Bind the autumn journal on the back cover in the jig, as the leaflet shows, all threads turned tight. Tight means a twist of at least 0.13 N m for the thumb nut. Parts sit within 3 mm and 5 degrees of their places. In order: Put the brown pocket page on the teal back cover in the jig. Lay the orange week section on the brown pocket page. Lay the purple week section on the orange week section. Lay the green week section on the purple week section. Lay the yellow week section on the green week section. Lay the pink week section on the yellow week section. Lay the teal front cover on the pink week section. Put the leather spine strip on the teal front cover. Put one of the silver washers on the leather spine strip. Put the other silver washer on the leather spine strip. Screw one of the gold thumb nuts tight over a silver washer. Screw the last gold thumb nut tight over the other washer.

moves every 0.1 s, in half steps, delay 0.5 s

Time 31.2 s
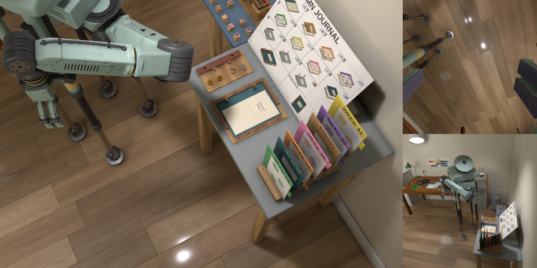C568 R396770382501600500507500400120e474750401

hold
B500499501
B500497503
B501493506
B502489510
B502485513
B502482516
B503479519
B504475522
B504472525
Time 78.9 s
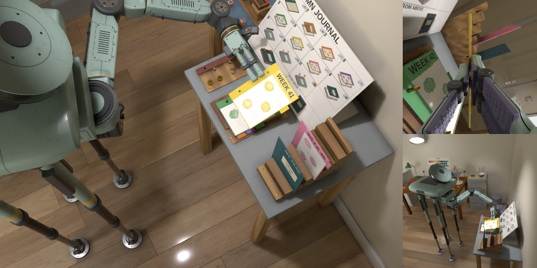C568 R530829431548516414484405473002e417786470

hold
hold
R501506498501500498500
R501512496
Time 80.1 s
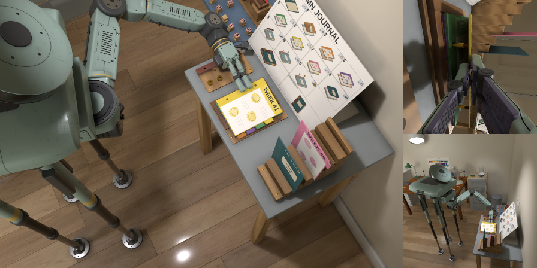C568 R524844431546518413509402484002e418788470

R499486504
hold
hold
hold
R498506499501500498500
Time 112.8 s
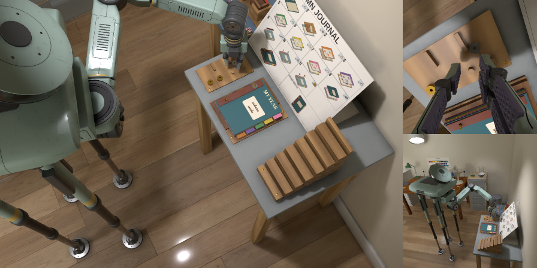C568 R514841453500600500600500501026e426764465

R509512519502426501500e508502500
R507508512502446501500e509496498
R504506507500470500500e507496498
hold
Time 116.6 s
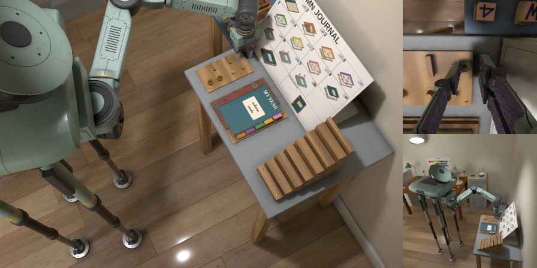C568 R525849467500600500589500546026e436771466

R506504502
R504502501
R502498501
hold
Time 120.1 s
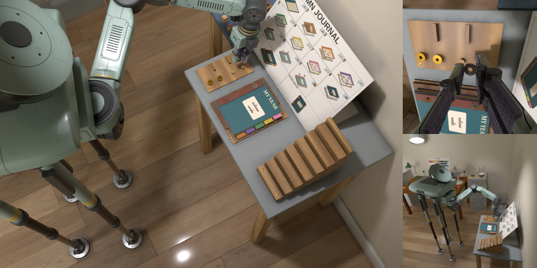C568 R518835450485599492586517548017e437762463

R485498446
R491498472
R496500491
hold
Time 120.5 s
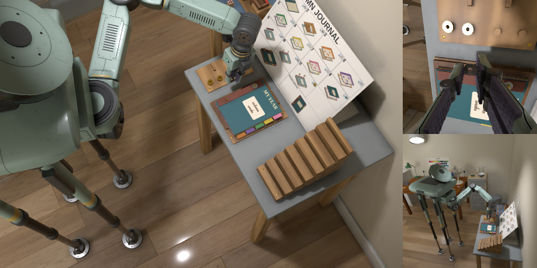C568 R512834430485599492584517551017e436762464

hold
R500514500
R500528500
R502534501
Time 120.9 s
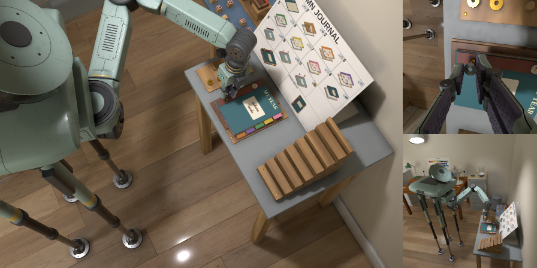C568 R509834420486599491584517552017e436762463

R502530501
R500524500
R501516498
R500508500
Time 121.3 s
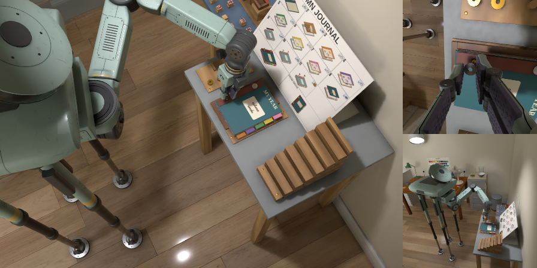C568 R509836420485599491584517552017e437763464

R500504500
hold
hold
R500500500500500500510
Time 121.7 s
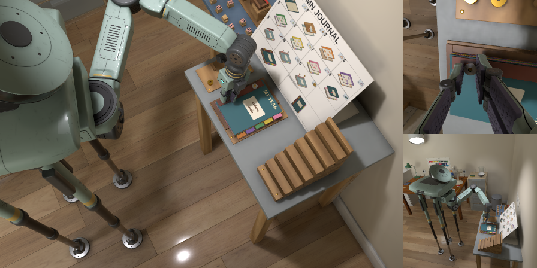C568 R509842420486599491584517552017e438765464

hold
hold
hold
R500498500500502500500
R500482500500514500500
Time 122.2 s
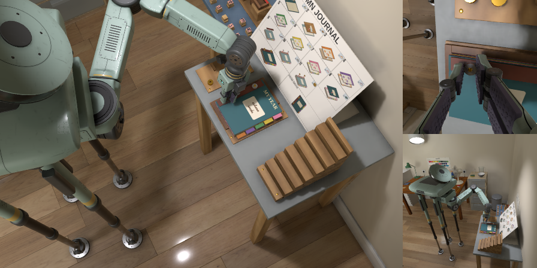C568 R509842420486599491584517552017e438765464

R499468502500530500500
R493472510500560500500
R483488524500588500500
R469506543499602498500e469528514
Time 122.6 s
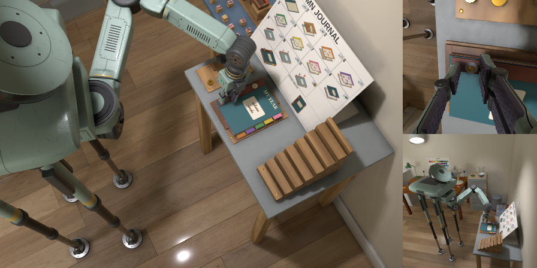C568 R509842420486599491584517552027e438765464

R458514559497604495500
R452520565495602488500
R455518562491598481500
R465514548490578483500
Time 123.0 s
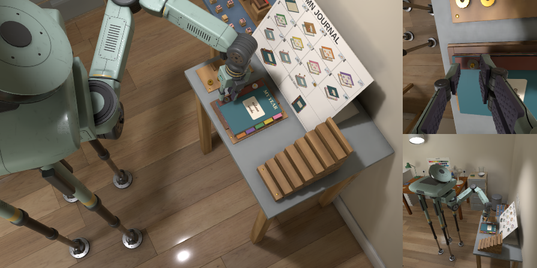C568 R508837422484599496596517523027e437765464

R475510534491556487500
R487506517496530493500
R496502507499510498500
hold
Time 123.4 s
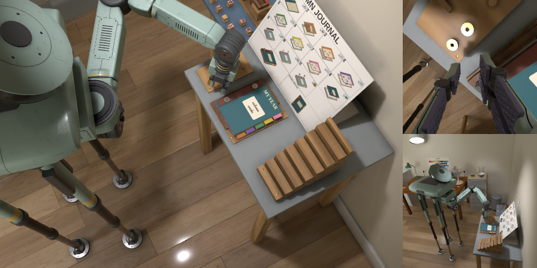C568 R500840434490599503587510451027e420773468

hold
R499518498500500500500
R499534498
R501540498
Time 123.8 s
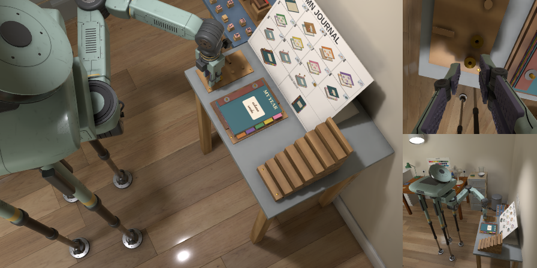C568 R495842440500600500565500424027e410777468

R500532500501500498500
R501516498
hold
R500500500
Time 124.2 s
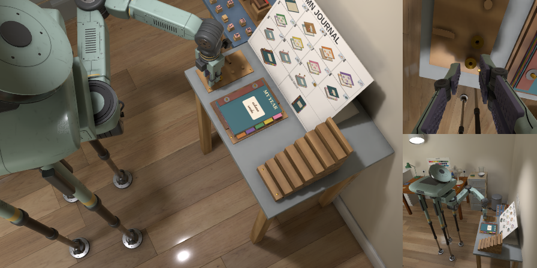C568 R495844440499600500565500424027e410779469

R500500500500500500473
hold
R500500500
hold
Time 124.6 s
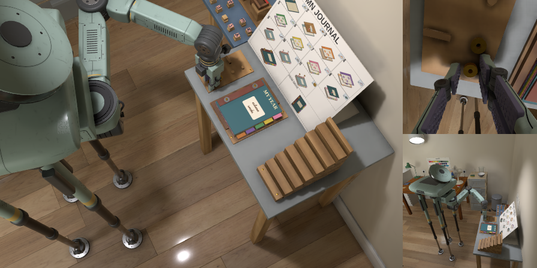C568 R495849439500600500565500424027e410781469

hold
hold
hold
hold
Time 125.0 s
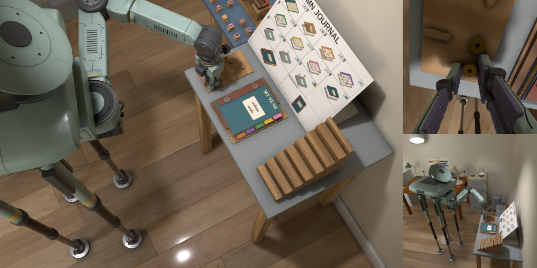C568 R495849439500600500565500424018e410781469

hold
hold
R500470500500486500500
R501442498500466500500
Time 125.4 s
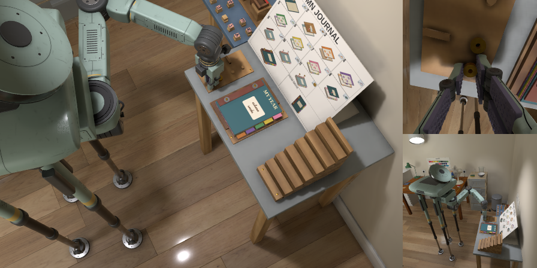C568 R495849439500600500565500424017e410781469

R507430492500436500500
R516434480499408502500
R531454459499392502500e545454495
R541476439500388500500
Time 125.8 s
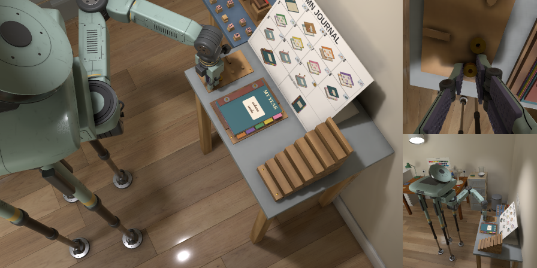C568 R495847439500600500568500427017e410780469

R544492434500392500500
R543494438498396499500
R536494448498412499500
R526494462498436499500
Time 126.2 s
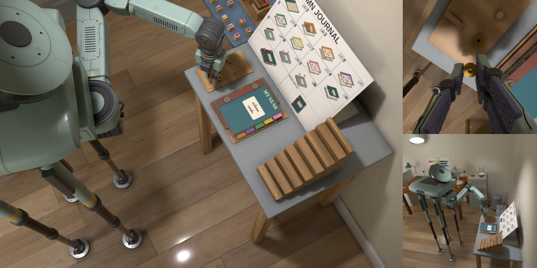C568 R499834435500600500598500478017e414770467

R514496481500466500500
hold
R500500500
hold
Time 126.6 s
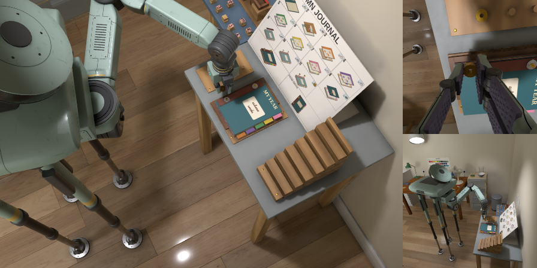C568 R507833422500600500588500548017e428761464

R500504500
R499518502
R499532502
R499536502
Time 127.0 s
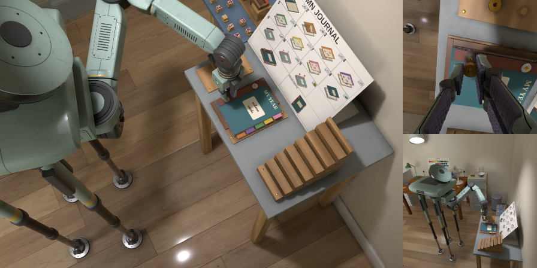C568 R509832419499600500579500561017e431759463

R498532499
R498526499
R500518500
hold
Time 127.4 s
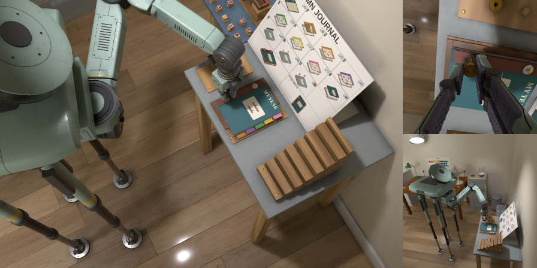C568 R509836420499600500579500561017e432760464

hold
R499504502500548500500e495524509
R499504502500598500500
R499504502500622500500
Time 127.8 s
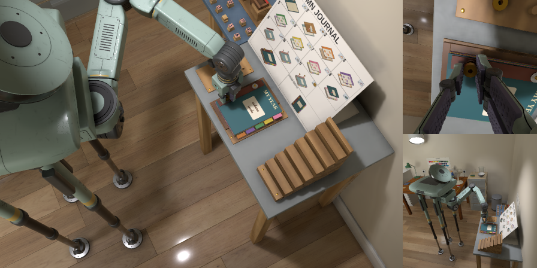C568 R509841420500600500580500561017e432762464

R499504502500626500500
R499504502500624500500
R499504502500622500500
R501504502500624500500
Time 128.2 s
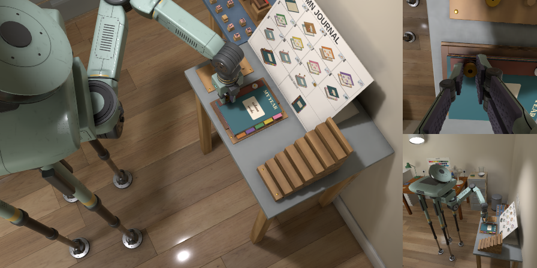C568 R509841420500600500595500532017e432766465

R501504502500624500500
R501504502500626500500e500534506
R502504501500626500500
R502504501500624500500
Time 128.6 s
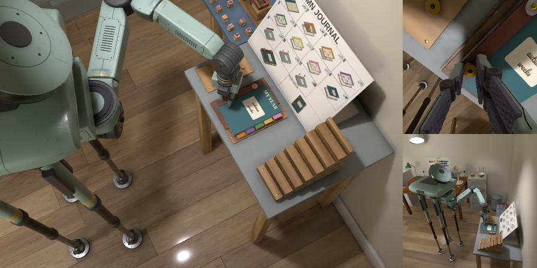C568 R509841420500600500584500446017e432771467

R502504501500622500500
R502504501500622500500
R502502501500624500500
R502502501500624500500
